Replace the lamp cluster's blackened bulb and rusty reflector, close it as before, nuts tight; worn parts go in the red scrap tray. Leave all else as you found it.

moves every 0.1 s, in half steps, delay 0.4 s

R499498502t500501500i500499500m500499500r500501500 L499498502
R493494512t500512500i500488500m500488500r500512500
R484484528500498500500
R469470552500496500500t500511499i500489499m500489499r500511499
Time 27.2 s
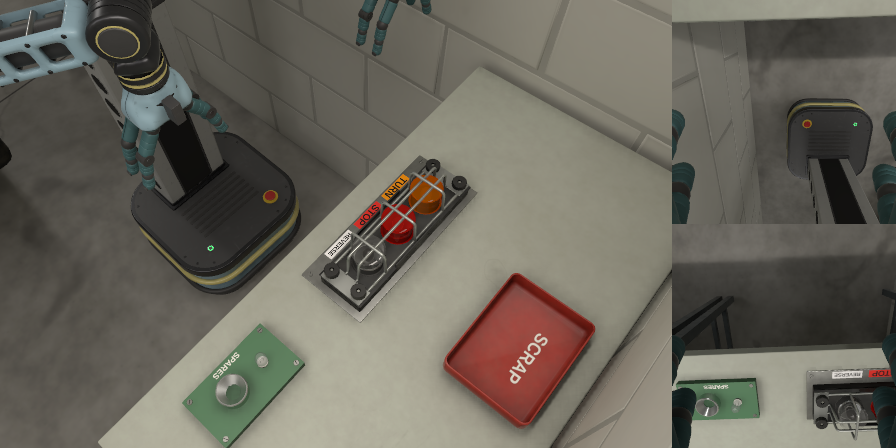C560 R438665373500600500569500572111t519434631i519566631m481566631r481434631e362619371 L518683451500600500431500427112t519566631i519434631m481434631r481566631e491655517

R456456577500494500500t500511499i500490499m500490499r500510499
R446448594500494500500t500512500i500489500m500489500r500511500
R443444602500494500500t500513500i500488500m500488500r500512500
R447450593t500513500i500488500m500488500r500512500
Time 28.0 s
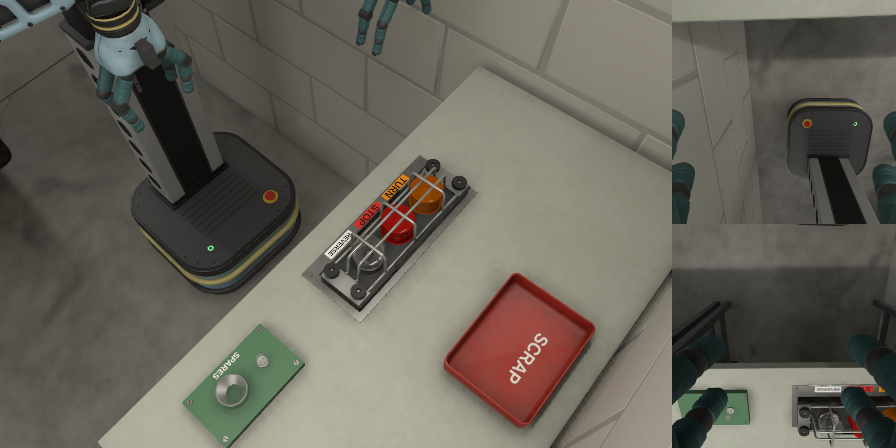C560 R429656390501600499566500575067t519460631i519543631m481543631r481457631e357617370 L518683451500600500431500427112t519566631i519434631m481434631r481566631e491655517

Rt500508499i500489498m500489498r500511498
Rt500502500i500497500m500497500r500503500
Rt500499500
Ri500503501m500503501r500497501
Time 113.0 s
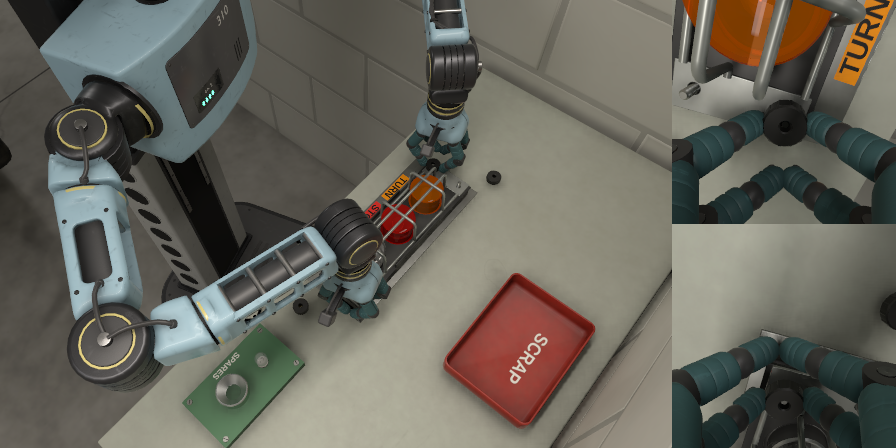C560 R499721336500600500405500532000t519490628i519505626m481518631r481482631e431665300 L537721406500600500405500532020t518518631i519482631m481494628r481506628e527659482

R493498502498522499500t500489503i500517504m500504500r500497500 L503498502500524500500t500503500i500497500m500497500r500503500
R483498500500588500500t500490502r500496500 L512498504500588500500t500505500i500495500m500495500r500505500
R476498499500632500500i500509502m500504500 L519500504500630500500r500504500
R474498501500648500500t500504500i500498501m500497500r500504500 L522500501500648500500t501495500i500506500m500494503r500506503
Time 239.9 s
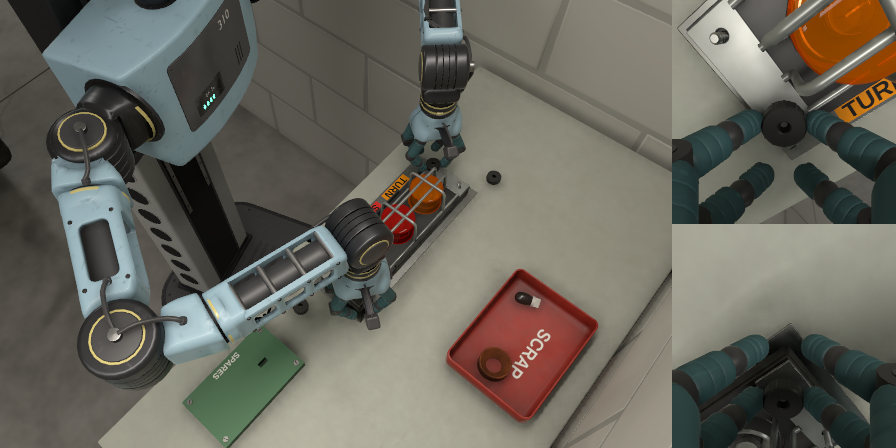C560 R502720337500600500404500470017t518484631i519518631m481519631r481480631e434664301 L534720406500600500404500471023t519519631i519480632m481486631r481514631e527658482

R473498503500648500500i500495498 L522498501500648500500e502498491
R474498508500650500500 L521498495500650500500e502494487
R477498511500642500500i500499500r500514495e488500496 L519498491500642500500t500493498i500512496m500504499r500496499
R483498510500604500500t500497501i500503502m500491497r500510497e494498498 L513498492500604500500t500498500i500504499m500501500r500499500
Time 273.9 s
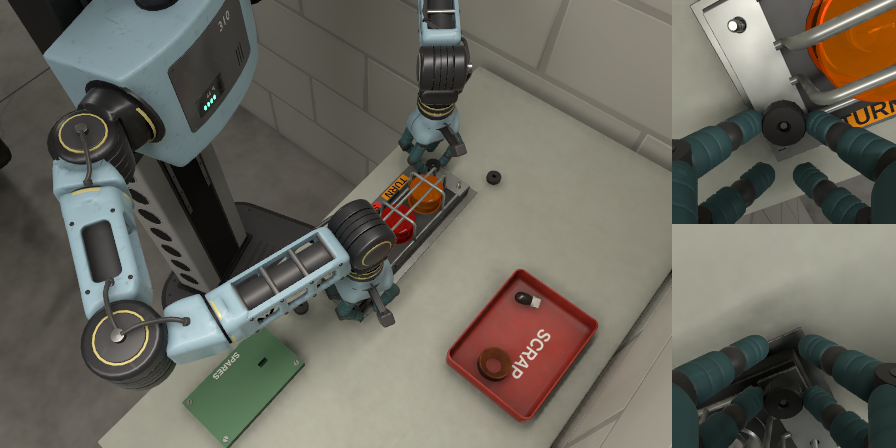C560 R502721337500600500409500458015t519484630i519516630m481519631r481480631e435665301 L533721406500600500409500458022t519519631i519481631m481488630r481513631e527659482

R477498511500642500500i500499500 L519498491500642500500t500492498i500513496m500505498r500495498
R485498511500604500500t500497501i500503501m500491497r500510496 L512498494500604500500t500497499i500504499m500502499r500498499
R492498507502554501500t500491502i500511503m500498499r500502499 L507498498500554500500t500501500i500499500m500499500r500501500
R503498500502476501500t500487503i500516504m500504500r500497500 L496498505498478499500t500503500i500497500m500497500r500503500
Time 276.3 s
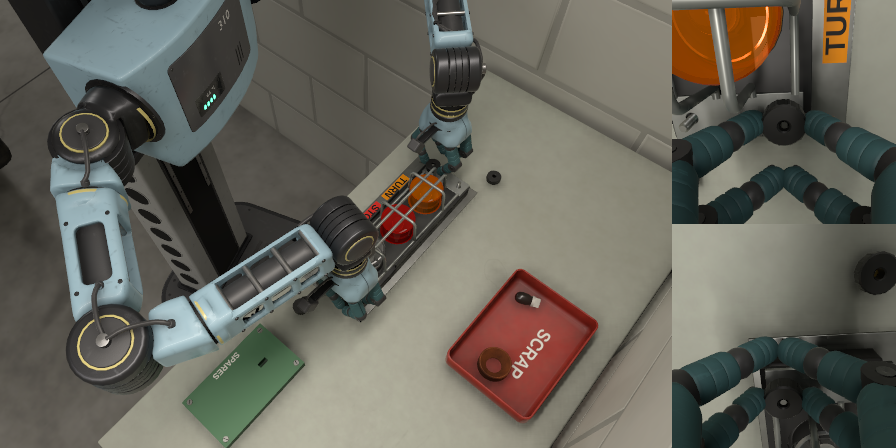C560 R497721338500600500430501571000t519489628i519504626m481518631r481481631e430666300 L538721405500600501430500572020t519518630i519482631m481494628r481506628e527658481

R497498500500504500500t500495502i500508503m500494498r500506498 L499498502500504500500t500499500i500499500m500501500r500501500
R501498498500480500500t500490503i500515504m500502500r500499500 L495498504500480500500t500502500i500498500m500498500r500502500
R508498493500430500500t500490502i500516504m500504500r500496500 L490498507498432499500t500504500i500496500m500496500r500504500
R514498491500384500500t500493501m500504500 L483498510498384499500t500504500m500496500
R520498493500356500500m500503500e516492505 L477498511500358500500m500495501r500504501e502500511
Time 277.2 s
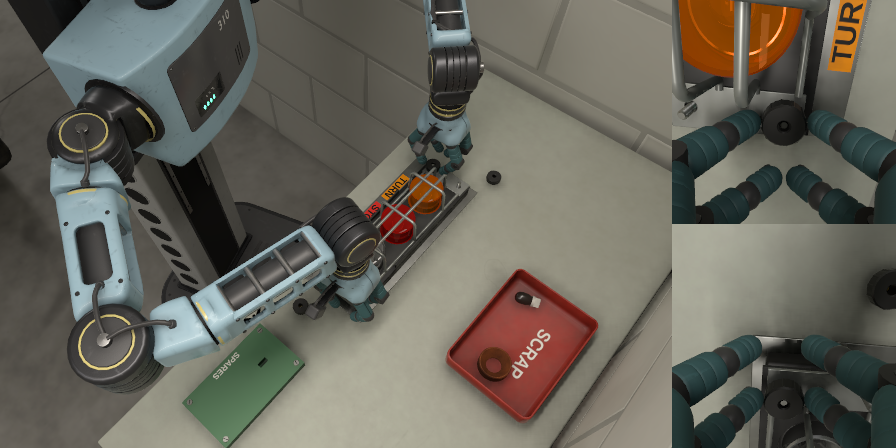C560 R498721337500600500414500550024t519479631i519519630m481521631r481478631e431666300 L537721406500600500414500551028t519522631i519478632m481491628r481510628e527659482

R498498503500486500500t500502499i500496499m500495499r500506498 L494498501500484500500t500494497i500511496m500509496r500491496
R487498501498558499500t500506497i500490496m500488496r500513495 L506498505500558500500t500489496i500518493m500516493r500484493
R478498499498612499500t500509496i500484493m500482493r500520493 L516498505500614500500t500488496i500520492m500516493r500484493
R474498501498642499500t500508496i500486493m500481492r500520492 L520498503500642500500t500488496i500520492e501500496
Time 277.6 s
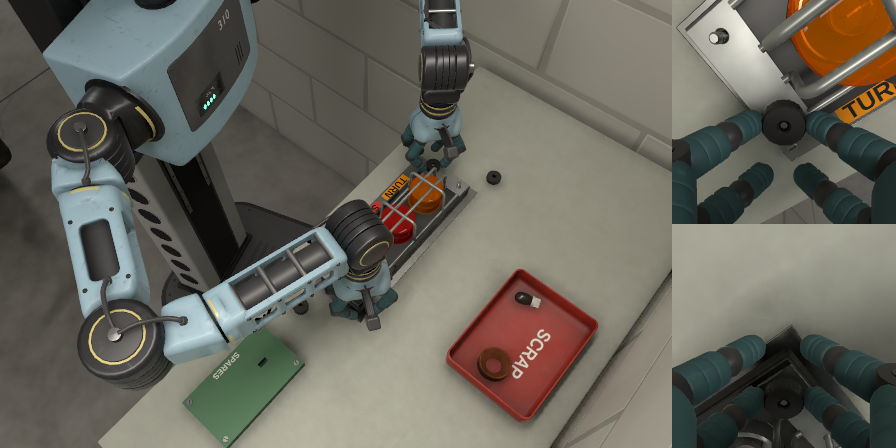C560 R502721336500600500404500471019t519482631i519517631m481520631r481480631e434664301 L534721406500600500404500471022t518519631i519481631m481485631r481514631e527658482

R474498505501650498500t500505498i500492496m500482493 L521498498499650502500e502496491
R476498509501650498500t500499500i500499500m500486495r500516494 L520498493499650502500e502492487
R480498510500624500500t500493503i500509504m500497499r500505499 L516498492499626502500t500494498i500510497m500505498r500495498e501496488
R488498509500578500500i500510504m500498499r500504499 L509498494498584499500t500501500i500501500m500500499r500500499
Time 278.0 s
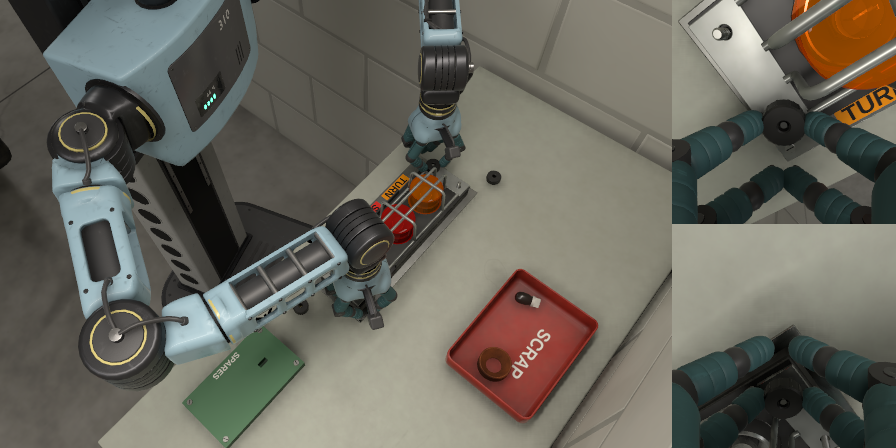C560 R501721336500600500401500484003t519489628i519508628m481518630r481481631e434665301 L534721406500600500401500484020t518518630i519482631m481494627r481506627e527659482

Rt500497501i500506502m500494498r500508498 L500498500498516499500t500502500i500498500m500498500r500502500
Rt500505498i500495497m500486495r500515494 L490498507500442500500t500504500i500496500m500496500r500504500
Rt500509496i500488494m500481493r500520492 L482498511500386500500
Rt500507497i500489495m500482493 L477500511501358498500e499500512
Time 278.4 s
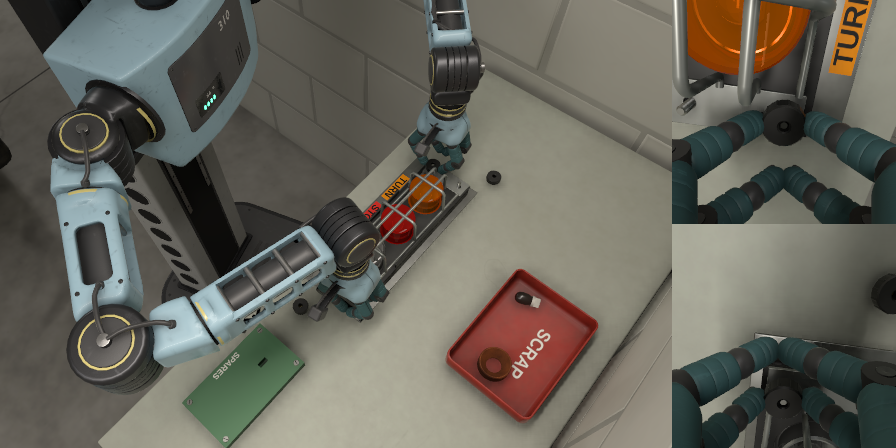C560 R497721337501600500421501561000t519489628i519505627m481518630r481481631e430666300 L538721405499600500421499562020t518518630i519482631m481494628r481506628e527658481

Rt500503499i500494497 L475500507501350498500t500496501i500505500m500494504r500506504e499500504
Rt500499500i500499500m500486495r500516494 L474498501501350498500t500496501e500500500
Rt500493503i500509504m500496499r500505499 L478498499500374500500t500496501m500496503r500504503e501500496
R497498500500502500500t500493503i500510504m500497499r500504499 L486498499500418500500t500498499i500504499m500501500r500499500
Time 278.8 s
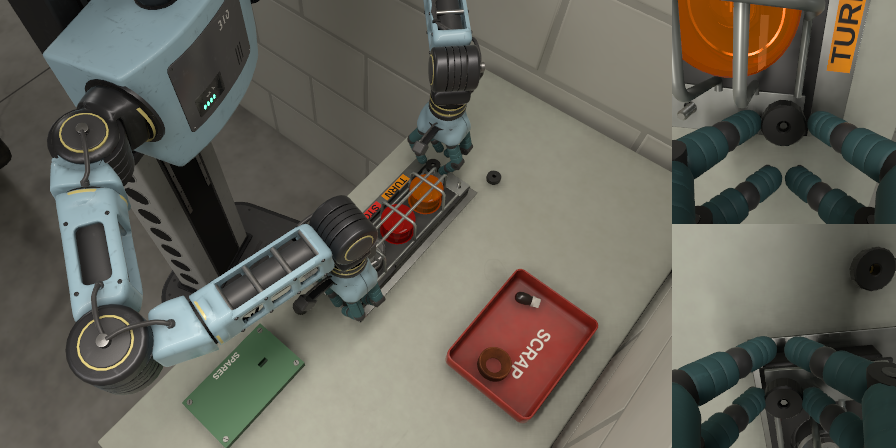C560 R497721338500600500431501573000t519490628i519506626m481518630r481482631e430666300 L537721406500600500414500551027t519522631i519478631m481491628r481509628e527659482

Rt500497501i500506502m500494498r500508497 L496500502500484500500t500493497i500511496m500510496r500490496
Rt500505498i500494497m500486495r500515494 L508500503500558500500t500489495i500518492m500517492r500483492
Rt500509497i500488495m500481493r500520492 L516500505500612500500t500488495i500520491m500516492r500483492
Rt500507497 L520498503499642502500t500487496i500521492m500512495e501500496
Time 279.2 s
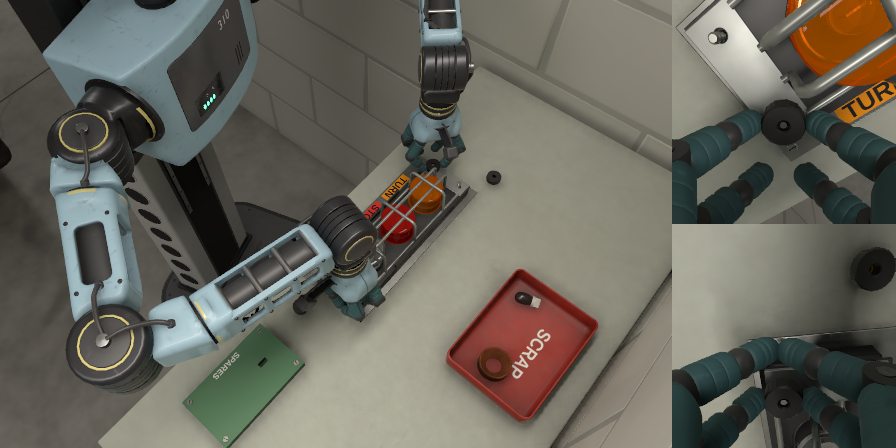C560 R497721338500600500431500573000t519489628i519505626m481518631r481481631e430665300 L534721406500600500404500471023t519519632i519480632m481485631r481515631e527659482

Rm500482493 L521498498499650502500i500520492e502494491
Rt500499500i500499500m500486495r500515494 L520498493500650500500
Rt500493503i500509504m500496499r500505499 L516498492498626499500t500494498i500511497m500505498r500495498
R497498500500500500500t500493503i500510504m500497499r500504499 L509498494498584499500t500500499i500501500m500500499r500499500
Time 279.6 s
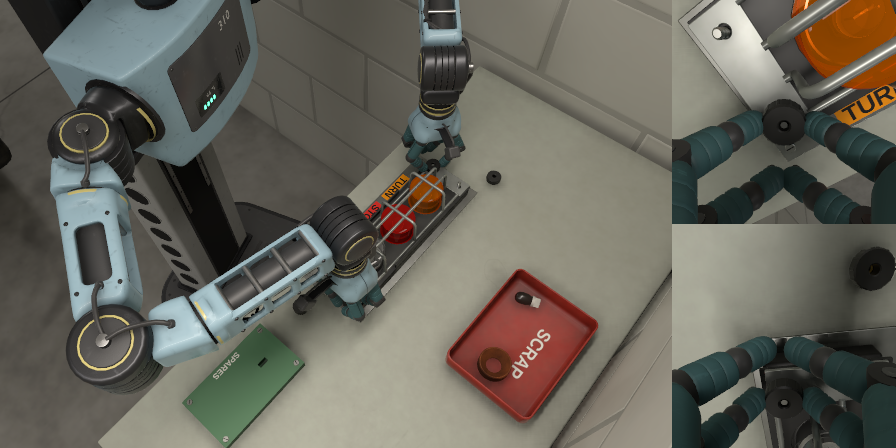C560 R497721338500600500432500573000t519490628i519506626m481518631r481482631e430666300 L534721406500600500401500484019t518518630i519482631m481494627r481506628e527659482

Rt500497501i500506502m500494498r500508498 L500498500500516500500t500502500i500498500m500498500r500502500
Rt500505498i500495497m500486495r500515494 L491498506500442500500t500504500i500496500m500496500r500504500
Rt500509496i500488494m500481492r500520492 L481498509500386500500e500498507
Rt500507497i500489495 L476498509500358500500
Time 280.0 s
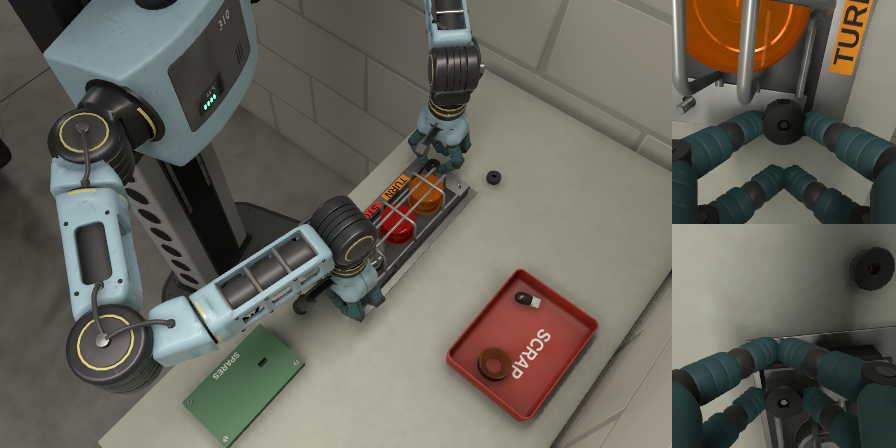C560 R497721338500600500432500573000t519489628i519505627m481518631r481481631e430666300 L538721406500600500421500562020t519518631i519482631m481494628r481506628e527658481

Ri500494497 L475498507500350500500t500496500i500505500m500494503r500506503
Rt500499500i500499500m500486495r500515494 L474500501500350500500
Rt500493503i500509504m500496499r500505499 L478500499501374498500t500496500
Rt500493503i500510504m500497499r500504499 L484498498500418500500t500498500i500504499m500501500r500499500
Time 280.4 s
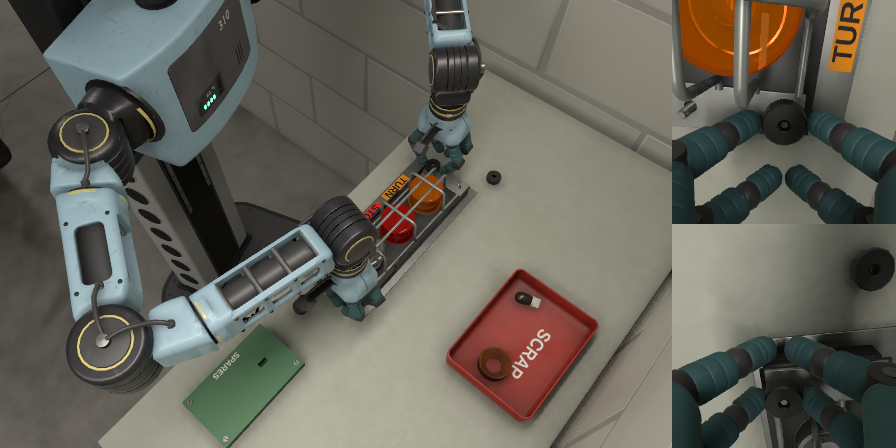C560 R497721338500600500432500573000t519490628i519506626m481518631r481482631e430666300 L537721406500600500414500551027t519522631i519478631m481491628r481509628e527659482

Rt500497501i500506502m500494498r500508497 L496498502500486500500t500494498i500511496m500510496r500490496e501494496
Rt500505498i500494497m500486495r500515494 L508498503500558500500t500489496i500518493m500517493r500483493
R499500502t500509497i500488495m500481493r500520492 L516498505500612500500t500488495i500520491m500516492r500484492
L520498503500642500500t500487495i500521491m500512494r500488494
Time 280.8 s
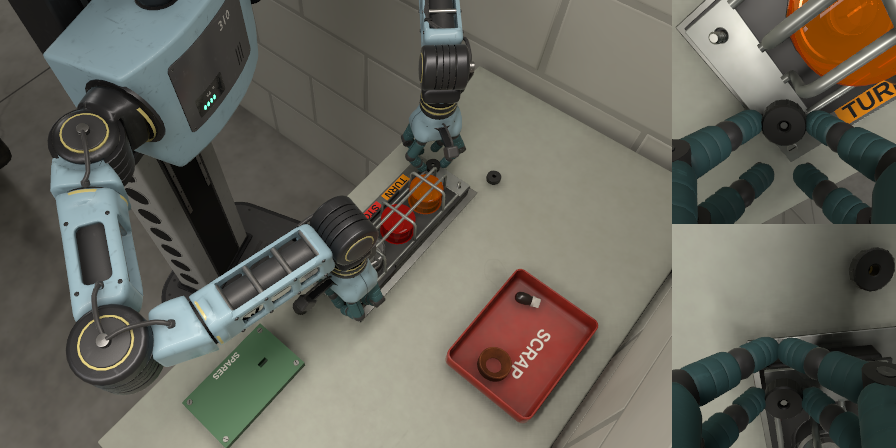C560 R497721338500600500432500573000t519489628i519505626m481518631r481481631e430666300 L534721406500600500404500471023t519519631i519480632m481486631r481514631e527659482

Rt500503499 L521498498500650500500r500489495e502498491
Rt500499500i500499500m500486495r500515495 L520498493500650500500m500511495e502496484
Rt500493503i500509504m500496499r500505499 L516498492500626500500t500494498i500511497m500506498r500494498e502494487
Rt500493502i500510504m500497499r500504499 L509498494500584500500t499500500i500500499m500500499r500500499
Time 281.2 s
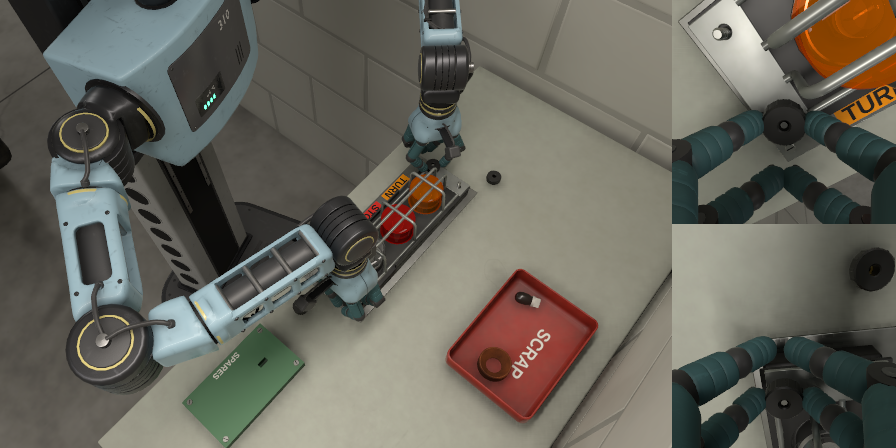C560 R497721338500600500432500573000t519490628i519506626m481518631r481482631e430665300 L534721406500600500401500484020t519518631i519482631m481494628r481506628e527659482

Rt500497501i500506502m500494498r500508498 L500498500500516500500t500502500i500498500m500498500r500502500
Rt500505498i500494497m500486495r500515494 L490498507500442500500t500504500i500496500m500496500r500504500
Rt500509496i500487494m500481492r500520492 L483498510498388499500i500497500r500504500
Rt500507497i500489495 L477500511498358499500m500496500r500504500e499500512
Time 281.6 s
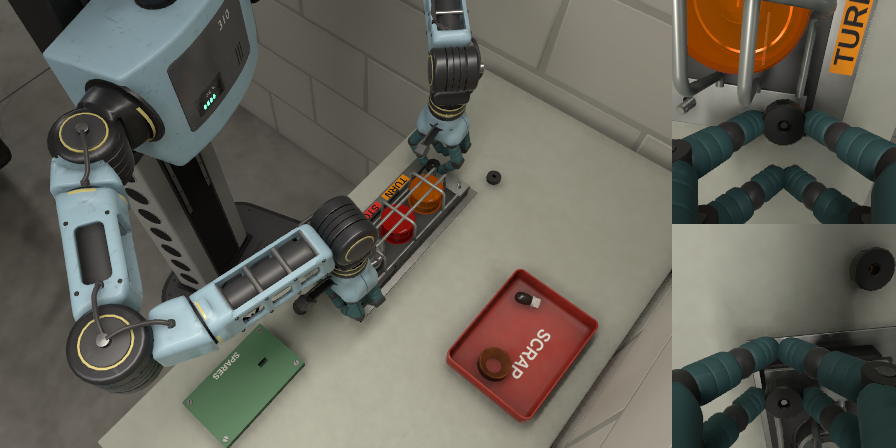C560 R497721338500600500432500573000t519489629i519505627m481518631r481481631e430666300 L538721405500600501421500562020t519518630i519482631m481494628r481506628e527658481

Ri500494497 L475500507500350500500t500496500i500505500m500494503r500506503
Rt500499500i500499500m500486495r500515494 L474500501500350500500i500505500
Rt500493503i500509504m500496499r500505499 L478500499500376500500i500505500
Ri500510504m500497499r500504499 L486498499500422500500t500499500i500503499m500501500r500499500
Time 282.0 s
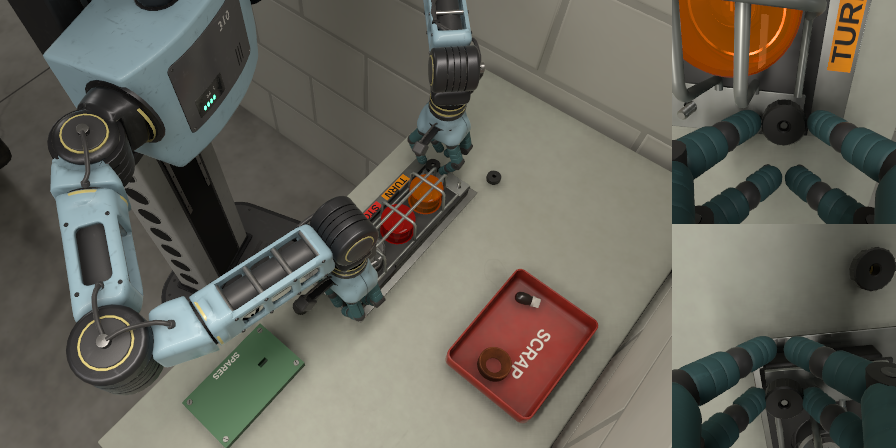C560 R497721338500600500432500573000t519490628i519506627m481518631r481482631e430666300 L537721406500600500414500551027t519522631i519478631m481491628r481509628e527659481

Rt500497501i500506502m500494498r500507498 L493498500500464500500t500495498i500511496m500509497r500491497
Rt500505498i500495497m500486495r500515494 Lt500490496i500518493m500516493r500484493
Rt500509496i500488494m500481492r500520492 Lt500488495i500520491m500516492r500484492
Rt500507497m500481493 Lt500488496i500520492m500512494r500488494
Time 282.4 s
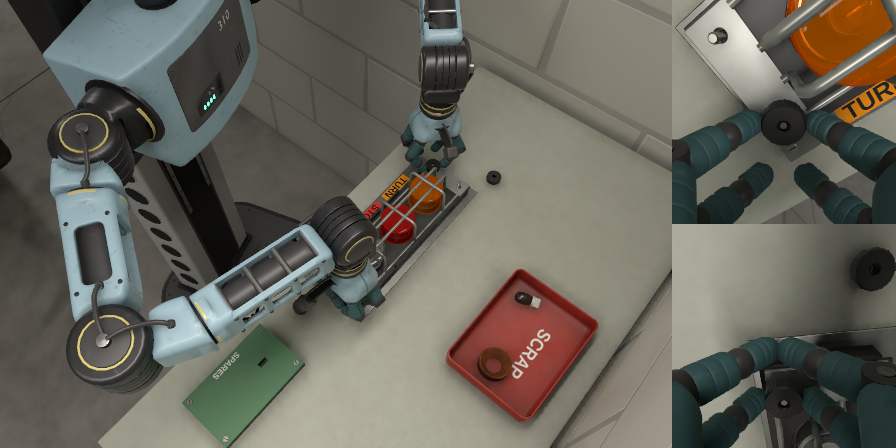C560 R497721338500600500432500573000t519489628i519505627m481518631r481482631e430666300 L534721406500600500404500471023t519519631i519480632m481485631r481515631e527659482

Rt500503499m500482493 L499498502500508500500i500520492
Rt500499500i500499500m500486495r500515494 L505498504500546500500
Rt500493503i500509504m500496499r500505499 L514498505500592500500r500490496e500496500
Rt500493503i500510504m500497499r500504499 L519498504500628500500e501494496
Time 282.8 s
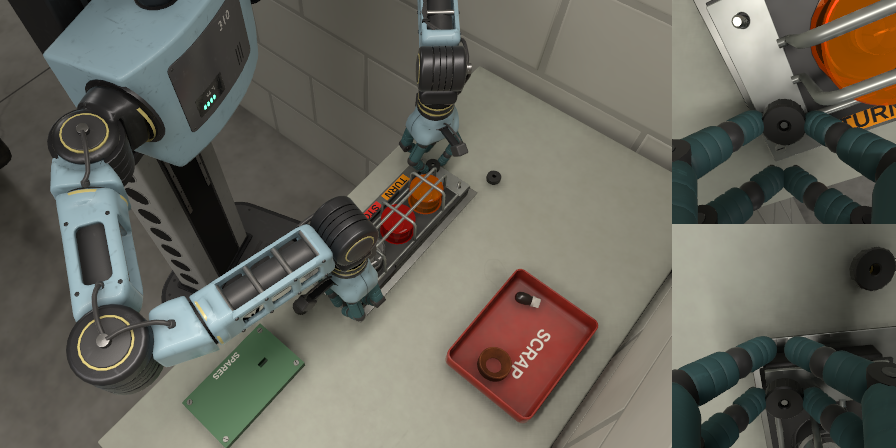C560 R497721338500600500432500573000t519490628i519506627m481518630r481482631e430666300 L533721406500600500410500456020t519518630i519482631m481494627r481506627e527659482

Rt500497501i500506502m500494498r500507498 L522498501499646502500e501494496
Rt500505498i500494497m500486495r500515494 L521498495499650502500e502496491
Rt500509497i500488495m500481493r500520492 L519498491497642500500
Rt500507497 L512498491498602499500
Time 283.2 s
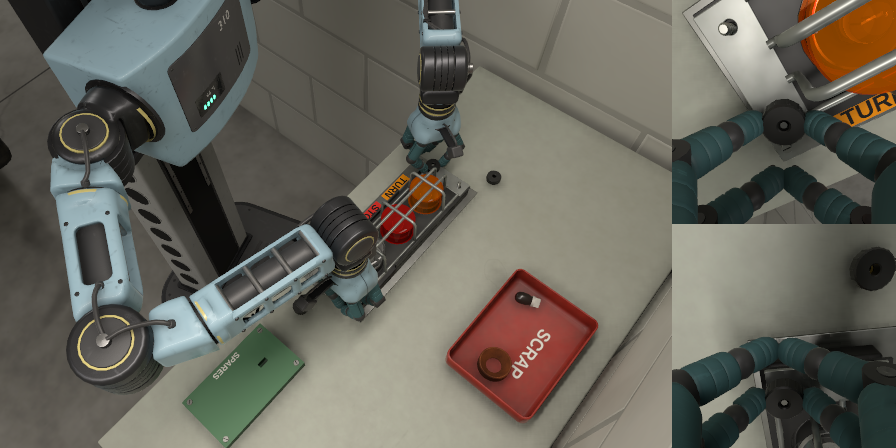C560 R497721338500600500432500573000t519489628i519505627m481518630r481482631e430666300 L534721406500600500403500476019t519518630i519482631m481494627r481506627e527659482

hold
Rt500499500i500499500m500486495r500515495 L502498501501522498500
Rt500493503i500509504m500496499r500505499
Rt500493503i500510504m500497499r500504499 L501498506500502500500
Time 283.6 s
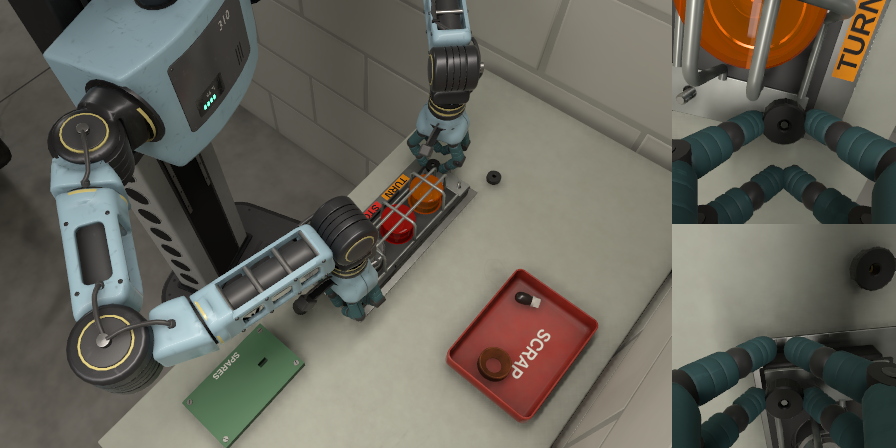C560 R497721338500600500432500573000t519490628i519506626m481518630r481482631e430666300 L538721406499600500416499554020t520518630i519482631m481494628r481505628e527658481

Rt500497501i500506502m500494498r500507498
Rt500505498i500494497m500486495r500515494
Rt500509496i500488494m500481492r500520492 L499500502
Rt500507497m500481493
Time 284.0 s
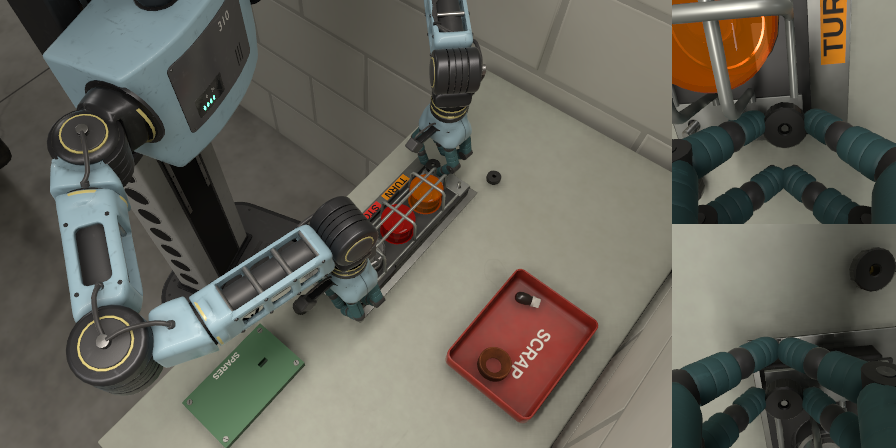C560 R497721338500600500432500573000t519489628i519505627m481518631r481481631e431666300 L538721405500600500432500573019t520518630i519483631m481494628r481505628e528658480

Rm500482493
Ri500496498 L499498504
L499500502
hold
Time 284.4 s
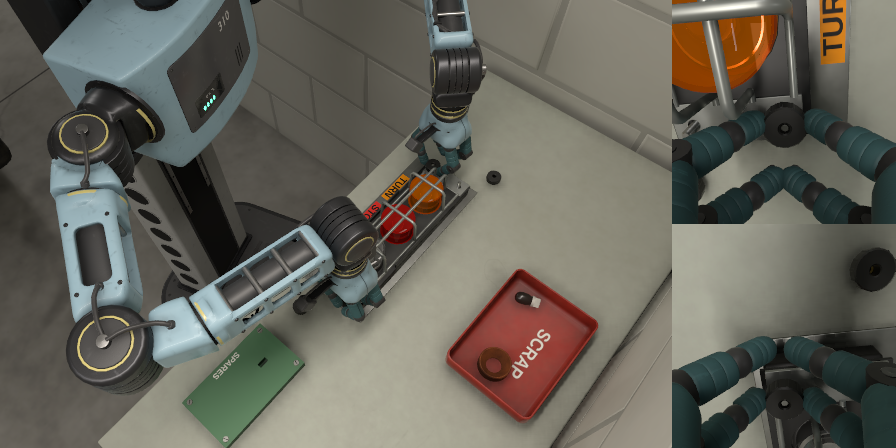C560 R497721338500600500432500573000t519490628i519506627m481518630r481482631e430666300 L538721405500600500432500573019t520518630i519483631m481494628r481505628e528659480

hold
Lt498488496m500510495r500491495
Lm500509495
Rt500501500i500498500m500484494r500517494 L499498504t499494498i500510497m500504498r500496498
R499498502500502500500t500494502i500507503m500493498r500508497 L502498507500502500500t501500500i500501500m500498500r500502500
Rt500487503i500517505m500502500r500498500 Lt501502500i500498500m500496500r500504500
R499498502500500500500t500486503i500519504m500506500r500494500 L502498507t500504500i500496500m500495500r500506500
R499488502t500490502i500515503m500507500r500493500 L501488506500500500500t500501500i500499500m500498500r500502500
R498470503t500495501 L500468503t500502500i500498500m500497501r500503501
R490458500500498500500t500497500i500505500 L509458502500496500500t499505500i500495500m500488502r500512502
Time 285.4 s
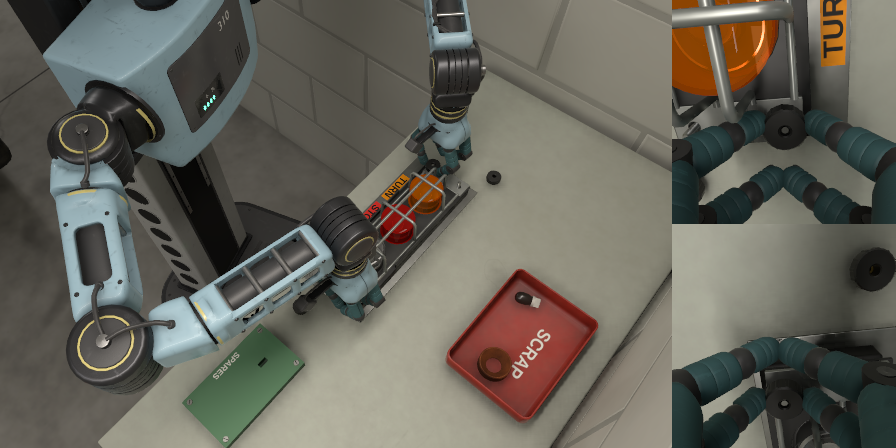C560 R497721338500600500432500573000t519490628i519505626m481518630r481482631e431666300 L538721404500600500432500573021t520519631i519482631m481493628r481506628e528659480

R475460497500494500500t500498500i500503500 L526460499500492500500t499504500m500487502r500514502
R449472492500486500500 L557474500500486500500m500488502r500512502
R418484487500478500500 L594486497500478500500r500507502
R397494484500472500500 L614496497498474499500i500499500m500496501r500504501
